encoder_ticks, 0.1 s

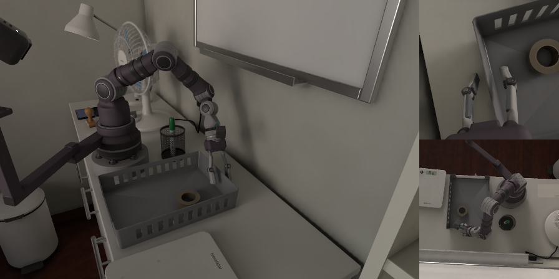R joints 1 54 26 97 48 10 38, 328 -28 44, 31 -40 -86, -71 -70 7, 36. Camera 465 -639 475, -24 86 -45, 96 28 2
2064,2664,2340,3153,2599,2157,2481,36

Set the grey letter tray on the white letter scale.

2063,2678,2337,3150,2596,2146,2486,36
